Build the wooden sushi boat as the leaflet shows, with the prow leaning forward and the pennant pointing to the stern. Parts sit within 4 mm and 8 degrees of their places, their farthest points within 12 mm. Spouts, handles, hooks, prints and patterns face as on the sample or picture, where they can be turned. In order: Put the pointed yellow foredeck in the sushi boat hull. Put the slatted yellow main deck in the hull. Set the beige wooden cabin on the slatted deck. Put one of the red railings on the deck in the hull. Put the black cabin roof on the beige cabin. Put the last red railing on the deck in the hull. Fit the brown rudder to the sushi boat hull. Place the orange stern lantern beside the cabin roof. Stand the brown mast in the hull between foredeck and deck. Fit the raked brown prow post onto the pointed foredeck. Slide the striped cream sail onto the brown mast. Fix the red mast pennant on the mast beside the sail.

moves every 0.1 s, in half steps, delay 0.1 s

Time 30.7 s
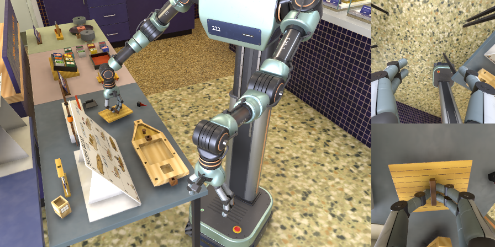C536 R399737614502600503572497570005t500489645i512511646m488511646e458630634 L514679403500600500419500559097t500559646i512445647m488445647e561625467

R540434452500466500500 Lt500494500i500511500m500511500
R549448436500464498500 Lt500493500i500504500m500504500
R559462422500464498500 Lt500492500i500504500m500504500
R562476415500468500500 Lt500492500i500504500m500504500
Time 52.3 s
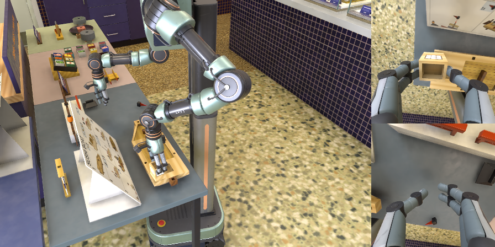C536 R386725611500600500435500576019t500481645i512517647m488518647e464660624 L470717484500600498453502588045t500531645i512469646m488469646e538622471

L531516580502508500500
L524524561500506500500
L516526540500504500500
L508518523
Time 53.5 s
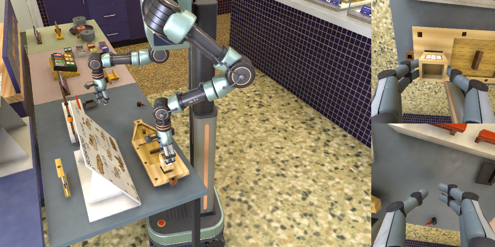C536 R386725611500600500435500576019t500481645i512517647m488518647e464660624 L475723498500600498457502590045t500531645i512469646m488469646e545627502

L498508498
L498508500
L500510502
L500510502
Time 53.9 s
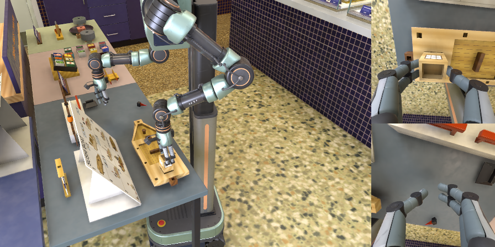C536 R386725611500600500435500576019t500481645i512517647m488518647e464660624 L475725498500600498457502590045t500531645i512469646m488469646e544629503

L502508500
L502508500
L500510500
L500510500
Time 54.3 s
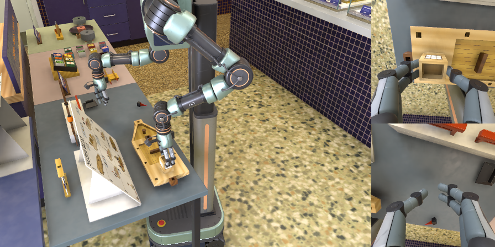C536 R386725611500600500435500576019t500481645i512517647m488518647e464660624 L475727498500600498457502590045t500531645i512469646m488469646e544630503

L500508502
L500508502
L500508500
L500508500
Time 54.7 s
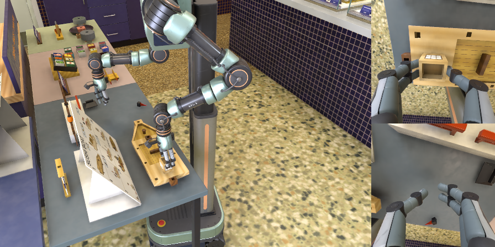C536 R386725611500600500435500576019t500481645i512517647m488518647e464660624 L475729498500600498457502590045t500531645i512469646m488469646e543631504

L500508502
L500506502
hold
hold
L500498500
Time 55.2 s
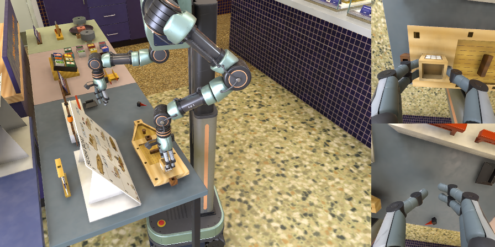C536 R386725611500600500435500576019t500481645i512517647m488518647e464660624 L475730498500600498457502590045t500531645i512469646m488469646e543631504

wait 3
Lt500485497i500512498m500512498
Lt500497500i500502500m500502500
Lt500501500i500499500m500499500
Lt500502500i500498500m500498500
Lt500503500i500497500m500497500
Lt500506500i500494500m500494500
Lt500508500i500493500m500493500
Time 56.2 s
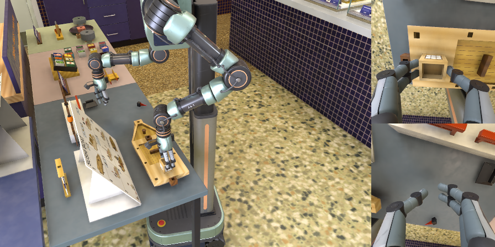C536 R386725611500600500435500576019t500481645i512517647m488518647e464660624 L475730498500600498457502590052t500534645i512466646m488466646e543631504

Li500495500m500495500
hold
Lt500501500
hold
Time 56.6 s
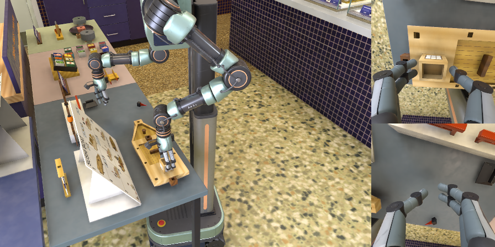C536 R386725611500600500435500576019t500481645i512517647m488518647e464660624 L475730498500600498457502590064t500541645i512460646m488460646e543631504

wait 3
L500500500
L500502500
hold
hold
L500498500
hold
R496498503500496500500 L500492500
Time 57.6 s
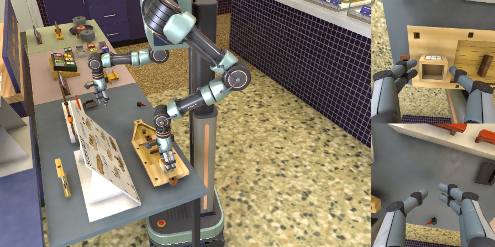C536 R386725611500600500435500576019t500481645i512517647m488518647e464660624 L475730498500600498457502590064t500541645i512460646m488460646e542631504

R489498506500490500500 L502484500
R476496511500480500500 L502466500
R462494515500470502500 L500448502
R447490522500458502500 L500440502
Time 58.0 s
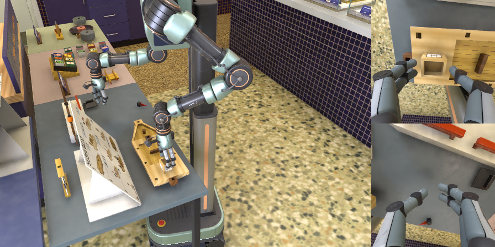C536 R381724613500600500425500566019t500481645i512517647m488518647e460660626 L475724498500600498457502590064t500541645i512460646m488460646e545628502

R434490529500446502500 L500440502
R421488535502440502500 L500450500
R415488536502440502500 L500464500
R411488535500442502500 L500482500
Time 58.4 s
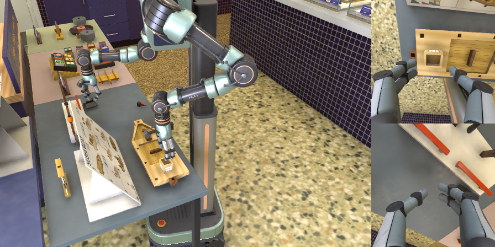C536 R366722619499600501405498531019t500481645i512517647m488518647e445659631 L475714498500600498457502590064t500541645i512460646m488460646e547624497

R413488537500444502500
R421492533501444504500
R434498529499444504500
R451502521499444504500
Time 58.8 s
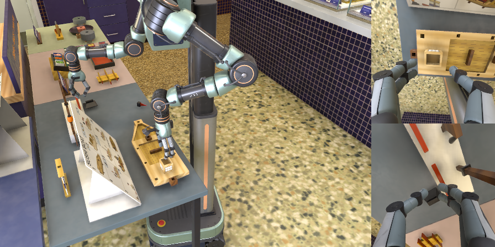C536 R349721626497600500400497492019t500481645i512517647m488518647e430653634 L474713498500600498457502590064t500541645i512460646m488460646e547623496

R468506514500446502500
R485506509500456502500
R494504503500470502500
R500502500500486502500
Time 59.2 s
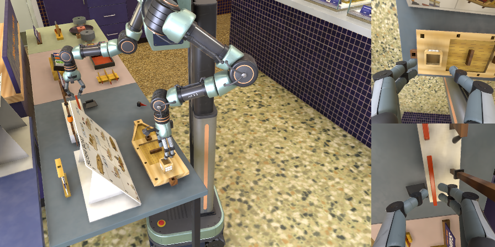C536 R344723628496600498408496461019t500481645i512517647m488518647e425651635 L474713498500600498457502590064t500541645i512460646m488460646e547623497

R502500500
hold
R502498500500500500500
R502500500
R502506500
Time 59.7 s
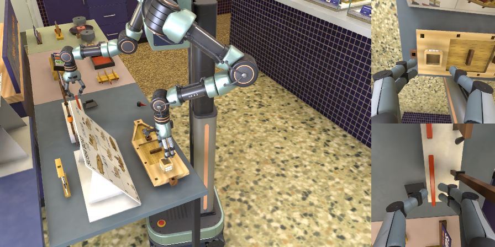C536 R344723628496600498409496459019t500481645i512517647m488518647e425651635 L475713498500600498457502590064t500541645i512460646m488460646e547623497

R502516498498500500500
R502530498
R502542498
R502540500
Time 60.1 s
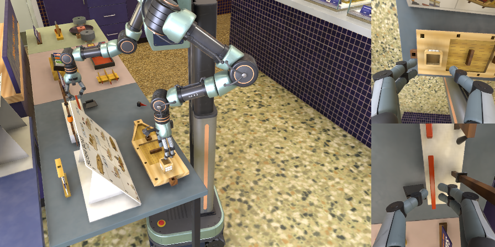C536 R344728628496600498409495459019t500481645i512517647m488518647e424651634 L475713498500600498457502590064t500541645i512460646m488460646e547623497

R502530500
R502514502
hold
hold
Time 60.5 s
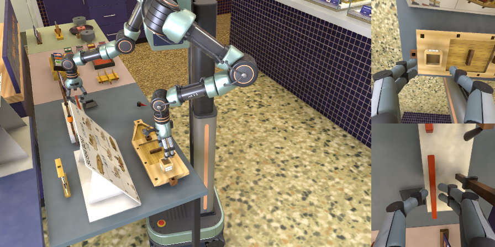C536 R344733628496600498409495459019t500481645i512517647m488518647e422650633 L474713498500600498457502590064t500541645i512460646m488460646e547623497

R502498500t500502500i500497500m500497500
Rt500505500i500495500m500495500
Ri500495500m500495500
Rt500505500i500494500m500494500
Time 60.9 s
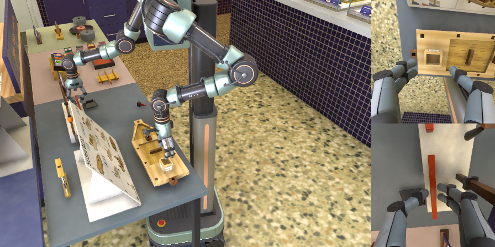C536 R344733628496600498409495459012t500485645i512514647m488514647e422650633 L475713498500600498457502590064t500541645i512460646m488460646e547623497

Rt500505500i500494500m500494500
Rt500500501i500494500m500494500
Rt500507497i500495497m500495497
Rt500516492i500489494m500489494
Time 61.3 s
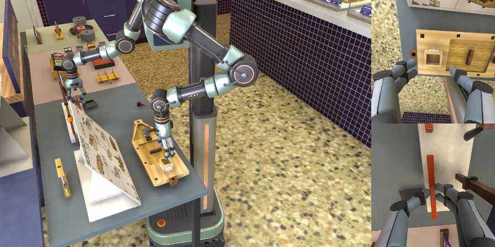C536 R344733628496600498409495459008t500485646i512510647m488511647e422650633 L475713498500600498457502590064t500541645i512460646m488460646e547623497

Rt500525486i500483491m500484491
Rm500483492
Ri500482492
hold
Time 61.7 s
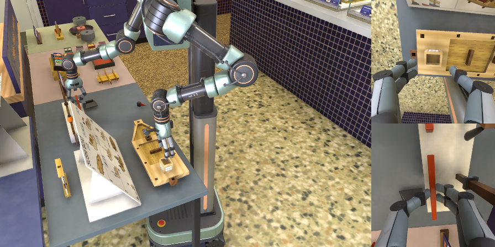C536 R344733628496600498409495459005t500488645i512510646m488511646e422650633 L474713498500600498457502590064t500541645i512460646m488460646e547623497

hold
R500488502
R500478502
R502466502
R504460499500502500500
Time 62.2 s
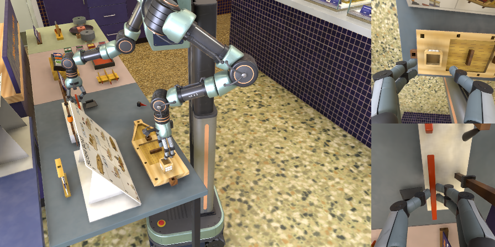C536 R344731628496600498409495459005t500488645i512511646m488511646e423651634 L474713498500600498457502590064t500541645i512460646m488460646e547623497

R506458499500514500500
R512458500500530500500
R530458498500542500500
R550458497500548500500
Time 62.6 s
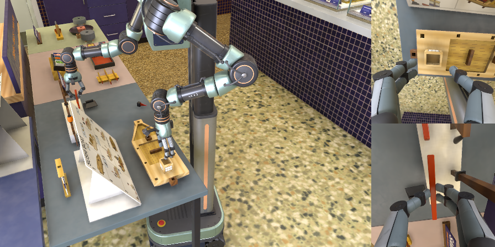C536 R346722628495600498404495472005t500488645i512511646m488511646e428653636 L474713498500600498457502590064t500541645i512460646m488460646e547623497

R572458495500550500500
R588460494500550498500
R600464492500548498500
R602468491500544500500
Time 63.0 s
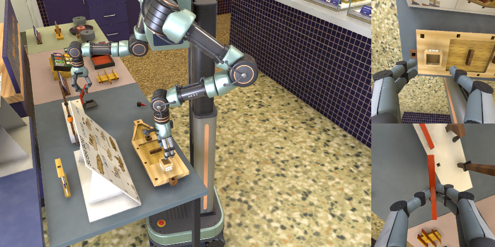C536 R361714627495600500400495508005t500488645i512511646m488511646e445658639 L475713498500600498457502590064t500541645i512460646m488460646e547623497

R598476492500542500500
R588482492500544498500
R570492493500546498500
R546500496500542500500
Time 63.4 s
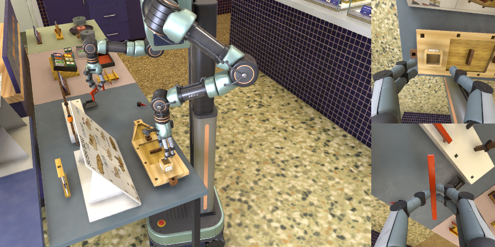C536 R381709625495600502408495538005t500488645i512511646m488511646e462659640 L475713498500600498457502590064t500541645i512460646m488460646e547623497

R526506499500536500500 L500498500
R510508500500526498500
R502506500500514498500
hold
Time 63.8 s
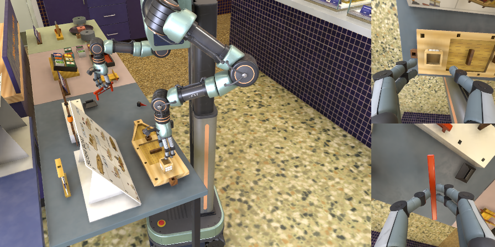C536 R386711625496600503419496558005t500488645i512511646m488511646e465659639 L475713498500600498457502590064t500541645i512460646m488460646e547623496

hold
hold
hold
B498500504
B495499511
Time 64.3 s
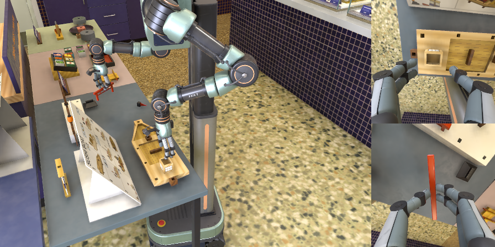C536 R385711624497600503419496559005t500488645i512511646m488511646e465659639 L475713498500600498457502590064t500541645i512460646m488460646e548623497

B492498520
B489496528
B485495536
B482495543
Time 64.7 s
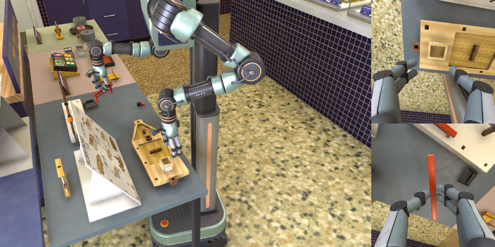C536 R385711618496600502415496552005t500488645i512511646m488511646e464659639 L484713499501600499450502587064t500541645i512460646m488460646e557623503

B479494550
B477493557
B474492564
B472491569
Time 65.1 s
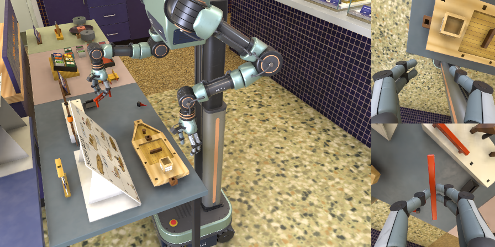C536 R388711605496600502407496538005t500488645i512511646m488511646e462659639 L505713504501600499437502577064t500541645i512460646m488460646e576623520

B470490572
B469489577
B467489582
B467489583
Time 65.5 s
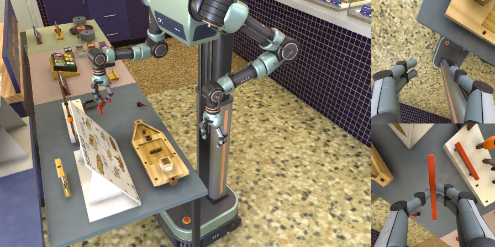C536 R395711590496600501402496517005t500488645i512511646m488511646e459659638 L531713516501600499421501562064t500541645i512460646m488460646e596623547

B465489587
B465488587
B465488586
B465488587
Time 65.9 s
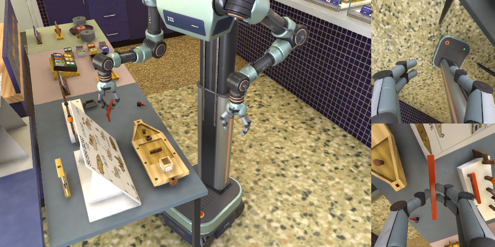C536 R406711573496600500400496491005t500488645i512511646m488511646e456659636 L557713536501600499408501540064t500541645i512460646m488460646e612623583

R499500504498500500500 B466489584
R498500500 B466488584
B468489580
B470490576
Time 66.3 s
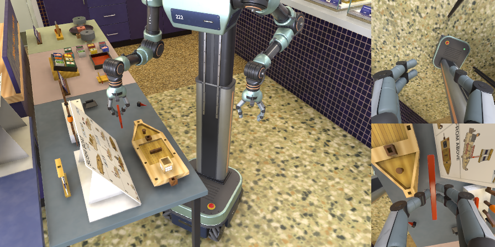C536 R420710561496600498405495468005t500488645i512511646m488511646e454659635 L575713561501600499401501517064t500541645i512460646m488460646e618623620

B471491571
B472491568
B475492561
B478493554
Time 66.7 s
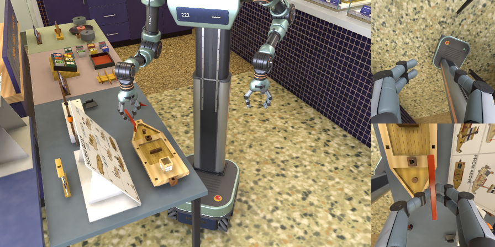C536 R434710554496600497413495450005t500488645i512511646m488511646e453659633 L586713584501600499400501497064t500541645i512460646m488460646e617623650

B481494548
B483495542
B487496532
B490497524
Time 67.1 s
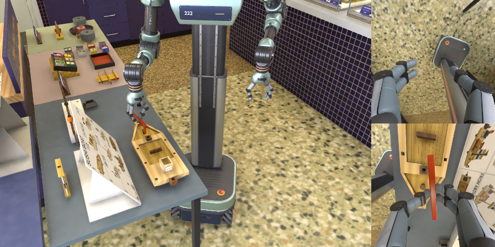C536 R443710551497600497420495440005t500488645i512511646m488511646e452659631 L590713600502600500401502485064t500541645i512460646m488460646e613623668

B493498517
Rt500522489i500481491
hold
hold
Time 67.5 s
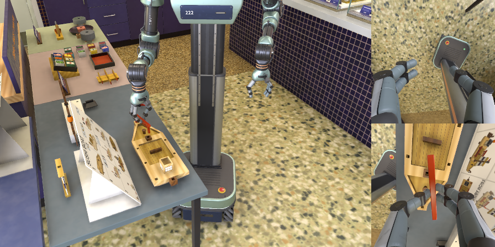C536 R445710551497600497422495438005t500488645i512510646m488511646e452659631 L590713603502600500402502482064t500541645i512460646m488460646e611623673

hold
hold
hold
R499500496500502500500
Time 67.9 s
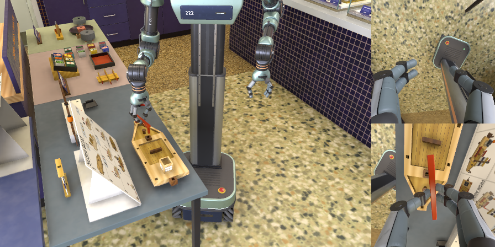C536 R445711550497600497422495438005t500488645i512510646m488511646e452659631 L590713603502600500402502482064t500541645i512460646m488460646e611623673

R501504486
R502508467500506500500
R501514451500508500500
R500520433500510500500
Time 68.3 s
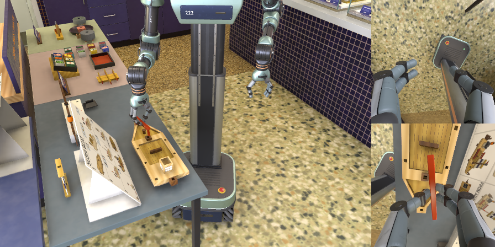C536 R445712544497600497420495441005t500488645i512510646m488511646e453660625 L590713603502600500402502482064t500541645i512460646m488460646e611623673

R502524422500510500500
R503528416498512500500
R503530420498514500500
R502528435498516500500
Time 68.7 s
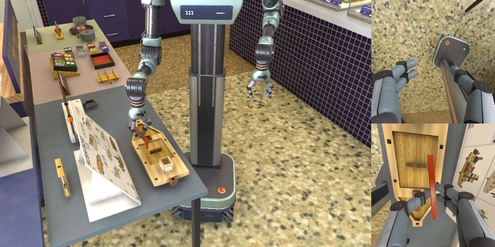C536 R445719527496600497415496448005t500488645i512510646m488511646e456659608 L590713603502600500402502482064t500541645i512460646m488460646e611623673

R501524451498516500500
R501520471498514500500
R499514486498510500500
R500508498
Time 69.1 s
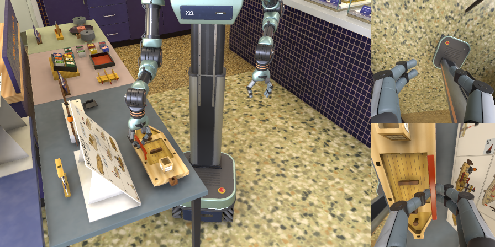C536 R446723520496600497410495456005t500488645i512510646m488511646e457657600 L590713603502600500402502482064t500541645i512460646m488460646e611623673

hold
hold
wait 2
R498500500
R498504500500502500500
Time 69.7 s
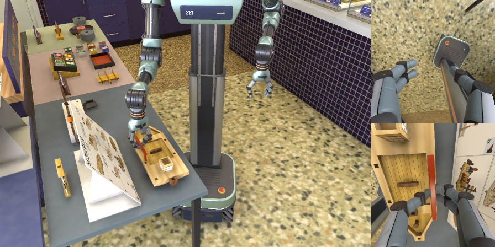C536 R446724520496600497410495457005t500488645i512510646m488511646e457657600 L590713603502600500402502482064t500541645i512460646m488460646e611623673

R500506500
R500508500
R500508500
R500508500
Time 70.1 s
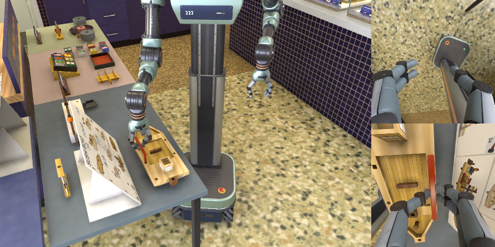C536 R446726520496600497410495457005t500488645i512510646m488511646e457656600 L590713603502600500402502482064t500541645i512460646m488460646e611623673

R500508502
R500508502
R498508502
R500506502
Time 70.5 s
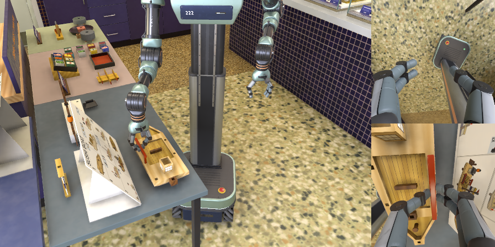C536 R446727520496600497410495457005t500488645i512510646m488511646e457656599 L590713603502600500402502482064t500541645i512460646m488460646e611623673

R500504502
hold
hold
hold
